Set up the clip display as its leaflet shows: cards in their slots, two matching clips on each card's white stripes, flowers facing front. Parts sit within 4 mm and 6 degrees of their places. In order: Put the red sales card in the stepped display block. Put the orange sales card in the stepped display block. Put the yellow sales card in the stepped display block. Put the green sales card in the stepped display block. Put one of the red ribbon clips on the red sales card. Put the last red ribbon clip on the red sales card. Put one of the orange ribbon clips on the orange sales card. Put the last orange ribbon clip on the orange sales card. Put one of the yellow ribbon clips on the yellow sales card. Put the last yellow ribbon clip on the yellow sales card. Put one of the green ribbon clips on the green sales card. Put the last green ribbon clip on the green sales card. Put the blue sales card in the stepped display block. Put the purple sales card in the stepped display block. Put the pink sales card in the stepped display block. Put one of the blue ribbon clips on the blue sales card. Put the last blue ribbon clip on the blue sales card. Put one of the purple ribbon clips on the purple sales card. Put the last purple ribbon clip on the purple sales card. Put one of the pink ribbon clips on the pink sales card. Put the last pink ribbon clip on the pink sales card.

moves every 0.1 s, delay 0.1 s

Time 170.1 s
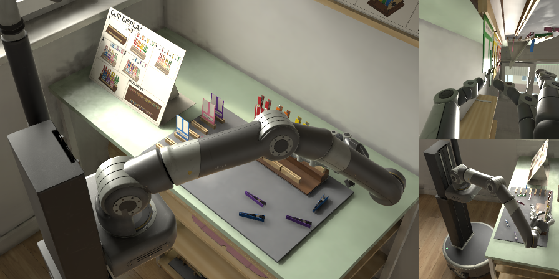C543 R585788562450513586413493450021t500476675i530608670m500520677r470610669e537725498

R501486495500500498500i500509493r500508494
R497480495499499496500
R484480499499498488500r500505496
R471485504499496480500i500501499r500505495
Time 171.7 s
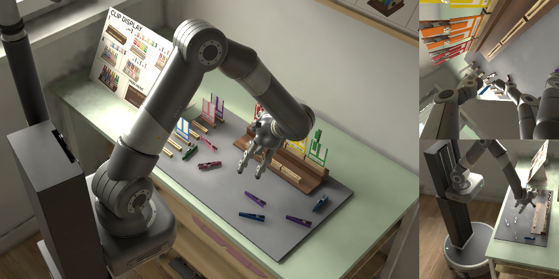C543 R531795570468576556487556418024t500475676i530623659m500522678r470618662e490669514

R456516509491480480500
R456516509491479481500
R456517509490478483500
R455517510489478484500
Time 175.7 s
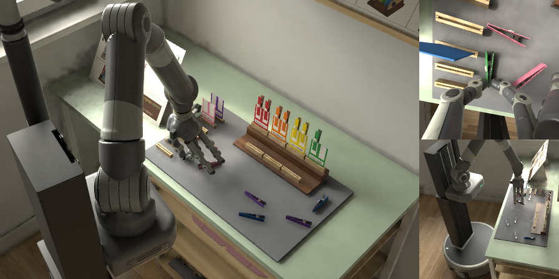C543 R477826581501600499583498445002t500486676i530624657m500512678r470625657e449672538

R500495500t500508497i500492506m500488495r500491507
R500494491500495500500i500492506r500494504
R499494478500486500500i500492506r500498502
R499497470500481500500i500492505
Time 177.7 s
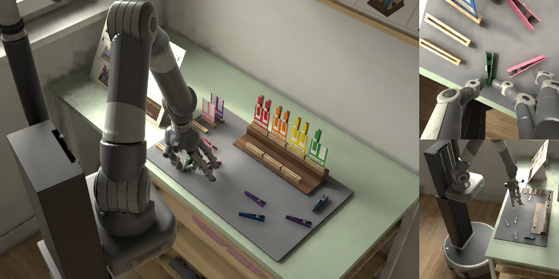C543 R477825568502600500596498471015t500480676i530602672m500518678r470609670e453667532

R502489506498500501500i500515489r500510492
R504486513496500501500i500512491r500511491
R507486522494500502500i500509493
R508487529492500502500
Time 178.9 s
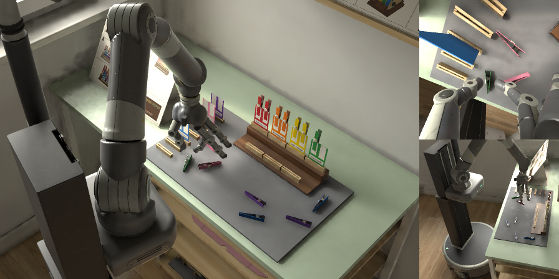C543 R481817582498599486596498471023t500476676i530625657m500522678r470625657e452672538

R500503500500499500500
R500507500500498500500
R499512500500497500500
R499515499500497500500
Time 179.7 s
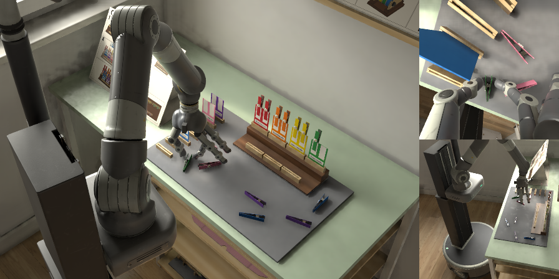C543 R481825582498599486597498475023t500476676i530625657m500522678r470625657e453676542

hold
hold
Rt500499500
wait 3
Rt500499500
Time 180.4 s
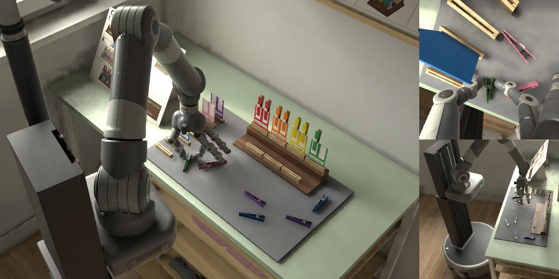C543 R481826582498599486597498475023t500476676i530625657m500522678r470625657e453677543

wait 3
Rt500499501
Rt500502501m500496500
Rt500504501m500495500
Rt500505500m500495500
Rt500506500m500495500
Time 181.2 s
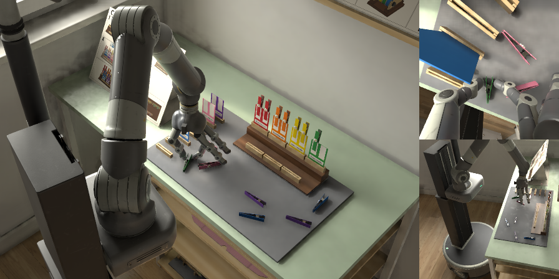C543 R481826582498599486597499475020t500477676i530625657m500519678r470625657e453676543

Rt500506500m500495500
Rt500506500m500495500
Rt500507499m500494500
R502502499t500506497i500499501m500494497r500499501
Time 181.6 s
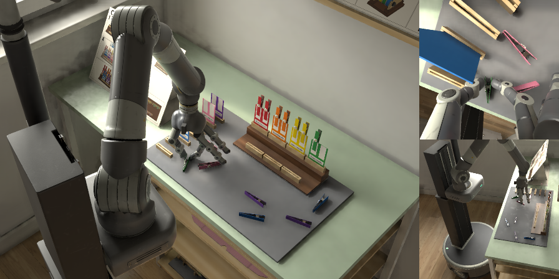C543 R480825582498599486597499475012t500479677i530625657m500515679r470625657e453676542

Rt500513494i500494505m500483491r500494505
R502500499t500520491i500493506m500472485r500493506
R502496499t500522490i500492506m500470484r500493506
R502489500501499500500t500518492i500492506m500476488r500492506
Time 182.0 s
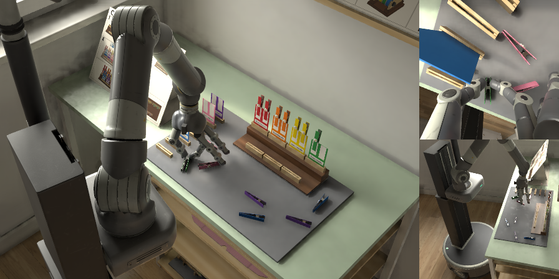C543 R481826582498599486597499475004t500483675i530620661m500510676r470620661e453676542

R505482499502499501500t500512495i500492506m500484493r500492506
R515475496505498504500t500507497i500492505m500489496r500492506
R527469493509496506500i500492505r500492505
R537466490512494507500t500510496i500492505m500485493r500492505e527478464
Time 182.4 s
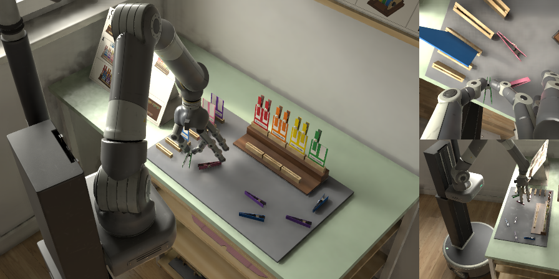C543 R484818582496599490597502477004t500484675i530611668m500511677r470612668e456671536

R542466489514493509500t500512495i500492505m500482491r500494504e523482467
R543467490515493509500t500514494i500492505m500479490r500494503e523486469
R543469490516493508500t500517492i500494503m500475487r500496502e526489469
R543468489516494508500t500519491m500473485e528492470
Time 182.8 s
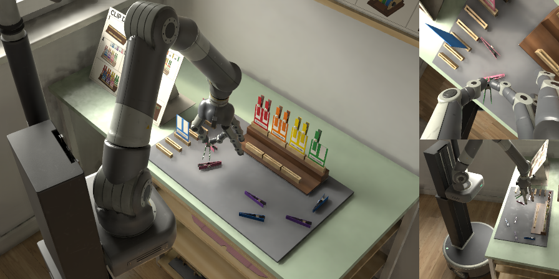C543 R501803578484598510598517489003t500484675i530601674m500511677r470603673e467663521

R544467489517494507500r500497501
R544467489518493507500t500518492i500498501
R544468489517493507500i500497501r500497501
R545469489518494506500r500496501
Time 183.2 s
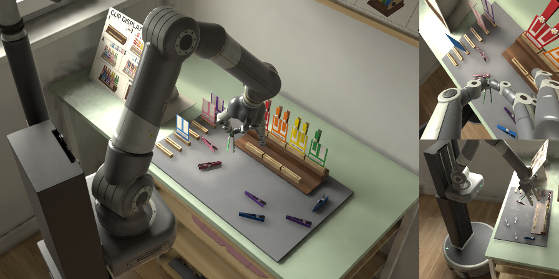C543 R519789573472591532596527505003t500484675i530597676m500510677r470598675e478660509

R544469490518494506500
R544469489518495505500
R545471489519495505500
R546476489520495505500
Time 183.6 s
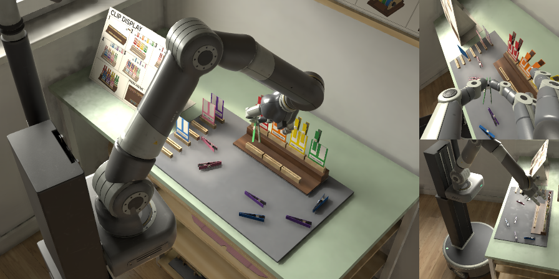C543 R539774569462577552593531521003t500484675i530594677m500510677r470594676e491663501

R548482489521495505500
R550488489522496504500
R551494489523497504500
R551497489523497504500
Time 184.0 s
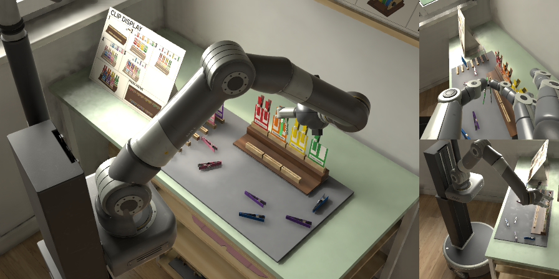C543 R560764564454556569589526537003t500484675i530594677m500510677r470594676e510675493

R550499489523498504500
R545503490521499503500
R539509492519500502500
R531517495516500502500
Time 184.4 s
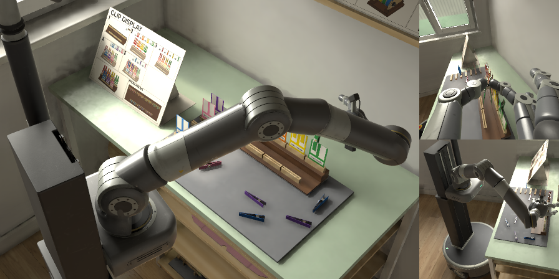C543 R581762559449529581586516548003t500484675i530594677m500510677r470594676e530699483

R520528497510500502500
R510531499505501501500
R503522501
R500513501t500516493m500475487r500500501
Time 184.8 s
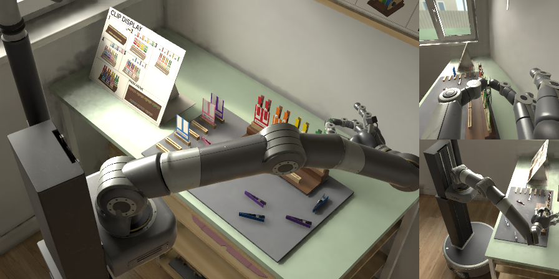C543 R592772557449514585586509551003t500484675i530594677m500510677r470594676e539720479

R499506500t500511496i500499501m500483492r500499501
R499503500t500507498m500489496r500498501
Ri500499500m500489495r500499500
hold
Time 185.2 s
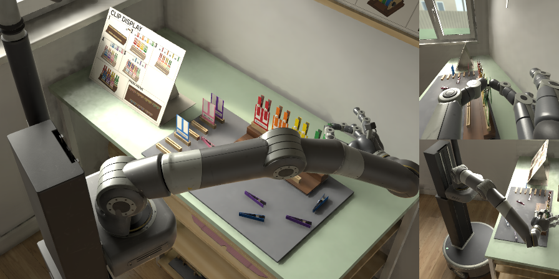C543 R592775557449513585586509550004t500484675i530594677m500511677r470594677e540723479

Rt500508497i500501499r500501500
hold
R500502500
R500507500
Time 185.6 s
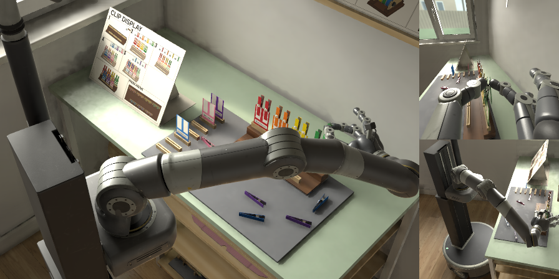C543 R592775557449514585586509550004t500483676i530594676m500511677r470594677e540723479

R500513501
R500519501
R499521500
R499520500
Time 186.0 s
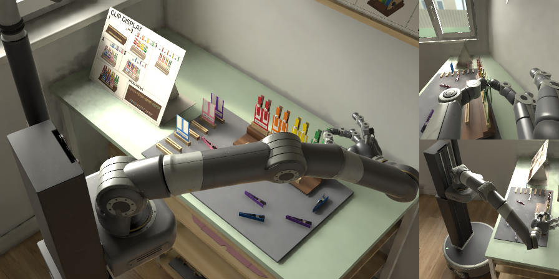C543 R591782557449514585586509550004t500483676i530594676m500511677r470594677e540726480

R500514500
R500510500
R500506500
hold
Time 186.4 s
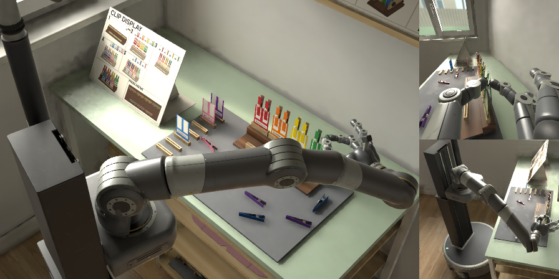C543 R591788557449514585586509550004t500483676i530594676m500511677r470594677e541732480

hold
hold
R500500500501500500500t500504498m500493497
Rt500501500m500499500
Rt500499500m500501500
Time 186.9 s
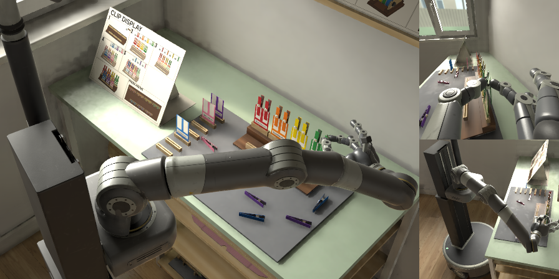C543 R591788557449513585586508550006t500483676i530594676m500512677r470594677e541732480

Rt500498500m500501500
R500499500t500497500m500501499
Rt500493500i500507497m500506499r500507497
Rt500493499i500516491m500508499r500517491
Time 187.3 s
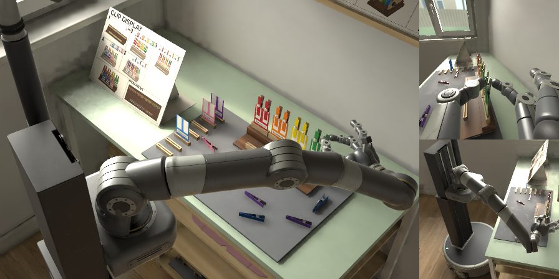C543 R591788557449513585586508550012t500480676i530594676m500515678r470594677e541733480

Rt500496499i500517491m500506500r500521487
R501498499t500499500i500516490r500520486
R502495497499500500500i500514490m500501501r500514489
R501488495498500501500i500512491r500509493
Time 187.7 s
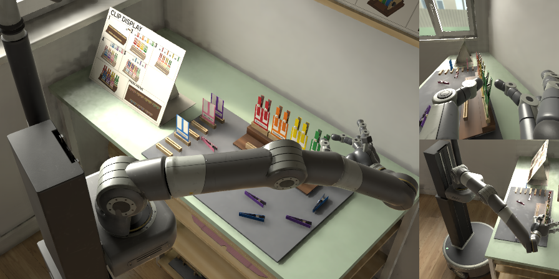C543 R592788557449513585586508550024t500475676i530614666m500522677r470617663e541732480

R498481496497500502500i500509493r500505496
R489473501492501505500r500503498
R480468507486503509500
R473466511482504510500
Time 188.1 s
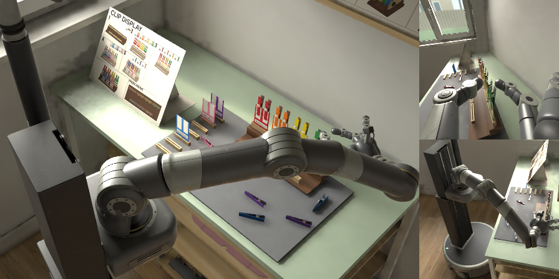C543 R589778557450518585586518547024t500475676i530624658m500522678r470625657e540722479

R469468512480504511500
R467469513479506512500
R464469515477507513500i500501499
R461472516476509514500
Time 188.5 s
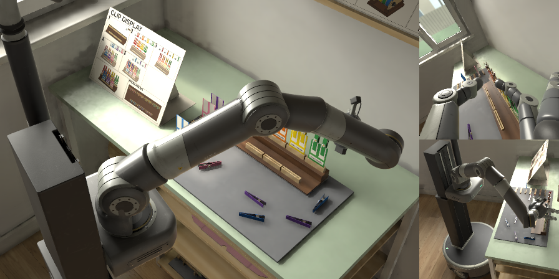C543 R575765562453534581584546529024t500475676i530624658m500522678r470625657e527694487

R460481517476511514500
R459492517475512514500
R459505517475513513500i500502498
R458513518475515512500
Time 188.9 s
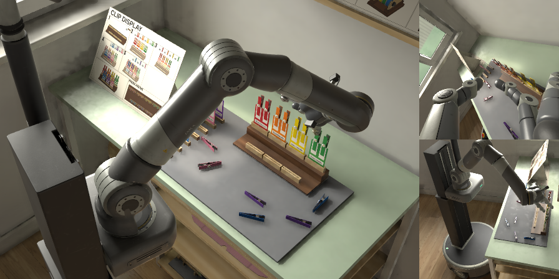C543 R558759569457553573573568493024t500475676i530623658m500522678r470624657e507673497

R458517518476517512500
R458518518476518511500
R458519518476519510500
R458519518477520509500
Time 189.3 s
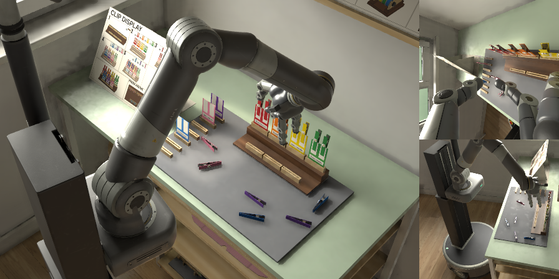C543 R539767577464571561552570450024t500475676i530623659m500522678r470624657e489664505

R459518517479521507500
R460518517480522506500
R461517516480522505500e466494513
R461517516481522504500
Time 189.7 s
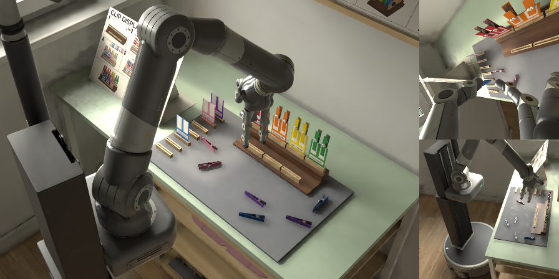C543 R521776584472584547522553418024t500475676i530623659m500522678r470624657e474659510

R462517517482522503500
R463517516483523502500
R463517516484523501500
R462518516485523500500
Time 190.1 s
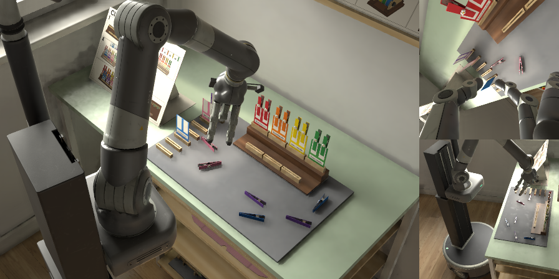C543 R505783591481593531489529405024t500475676i530623659m500522678r470624657e461659517

R463518516486524499500
R462518516486525499500
R461517517486526497500
R462518517486526496500
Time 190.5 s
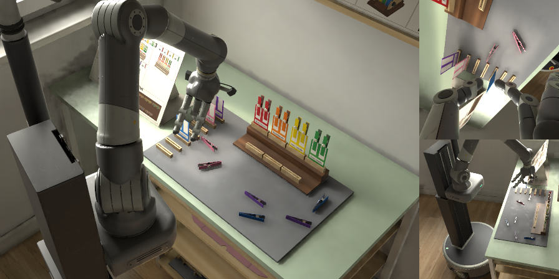C543 R489791598491598515455509411024t500475676i530623659m500522678r470624657e447663526

R465517515488523496500e455525526
R475512510492516496500e461523519
R485507506496510497500e471518512
R494503503498505499500e482512507
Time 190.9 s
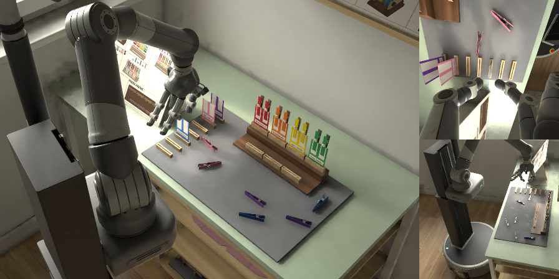C543 R476798604499600501430500428024t500475676i530623659m500522678r470624657e428673537

R498501501e491506504
hold
hold
hold
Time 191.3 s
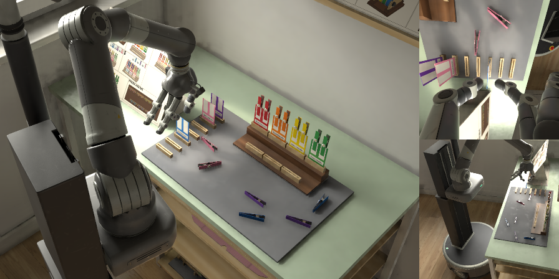C543 R475798604500600500428500430024t500475676i530623659m500522678r470624657e423676539

R501504501t500502500i500502498m500498500
R500509501t500505500m500495500e494508506
R500514501t500505500m500495500e488514509
R500516500t500503499m500496499e487516511
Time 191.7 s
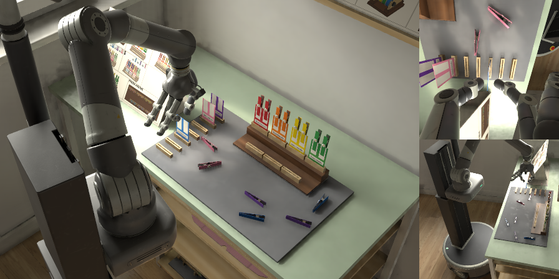C543 R475801604499600500429499430019t500478676i530622659m500520678r470624657e422678540

R501514500t500509497i500499500m500487495r500497502e490513509
R501509500t500503499i500502498m500496498r500500499e493509505
R500504500t500506498i500501499m500491497r500498502
Rt500497502i500505496m500506503r500503498
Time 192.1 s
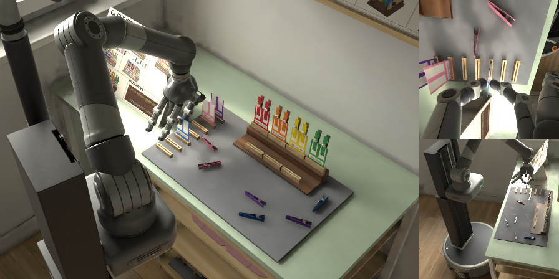C543 R475806605500600500429499430004t500483674i530619662m500511675r470623658e418684544

hold
Ri500505496
Rt500503501m500498501
Rt500505500i500502498m500496500
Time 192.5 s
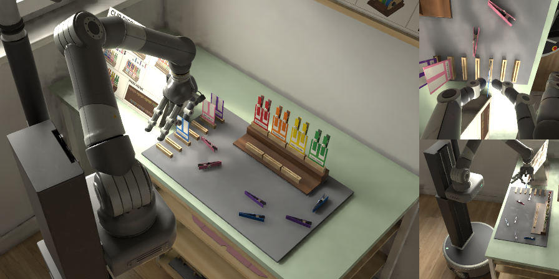C543 R475806605500600500429500430011t500481676i530623659m500516678r470624658e418684544

R500500499500501499500t500506500m500495500
R499500499t500506500m500495500
R498500498500500500500t500505500m500495500
R498500497t500502499m500498499
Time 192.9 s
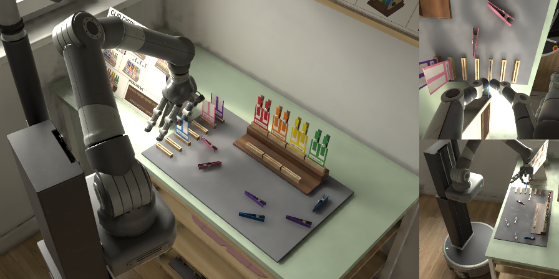C543 R474806604500600500428500431000t500487676i530624657m500511678r470624658e417684544

R498500497t500504498i500498502m500494497r500499501
Rt500506497i500493506m500490495r500495504
R499499500t500507497m500489495r500491507
R500497500i500492506m500489495r500492507
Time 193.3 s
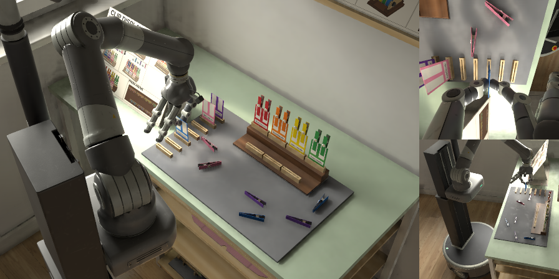C543 R474806603500600500428500431000t500489676i530620661m500509677r470621661e417683543

R501493500i500492506r500492506
R503488499i500492506r500492506
R506485498501500501500i500492505r500492505
R516484494i500492505r500492505
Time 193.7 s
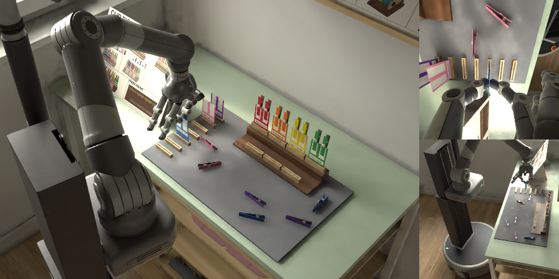C543 R474802603500600500428500430000t500489675i530611668m500509677r470611668e417682542

R528485489501500501500i500492505
R539489485502500502500i500492504r500494503
R548493482502500503500
R552494481502500503500i500496502r500496502
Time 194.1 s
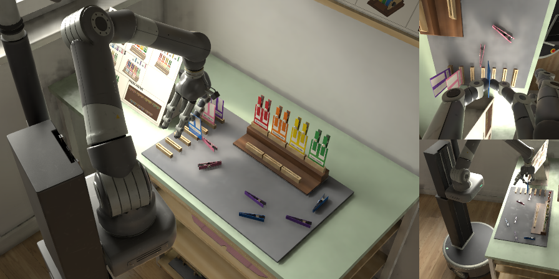C543 R488797598498600503428500430000t500489675i530601674m500509677r470602673e424677540

R552495480503500503500i500495502r500495502
R552495480503500503500
R552494480503500502500
R552495481503501502500r500497501
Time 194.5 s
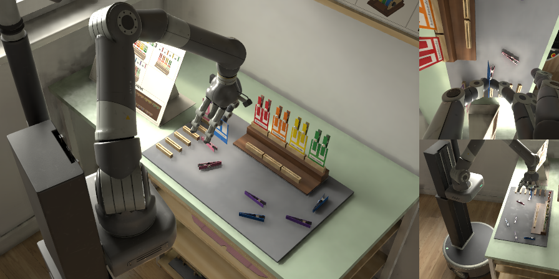C543 R511795589493600507428500430000t500489675i530595676m500509677r470597675e441675541

R549496481503501502500
R542498484502500502500
R532500488502500501500
R519502493
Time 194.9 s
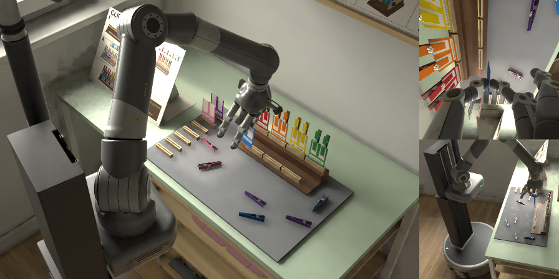C543 R531793582489599510428500430000t500489675i530595676m500509677r470594676e457676542

R509503496501500500500
hold
hold
R500500500
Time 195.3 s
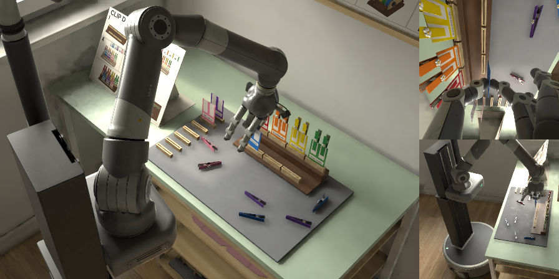C543 R535794580489599512428500430000t500489675i530595676m500509677r470594676e462677542

hold
hold
R505502504
R508505507499500501500
R508506507
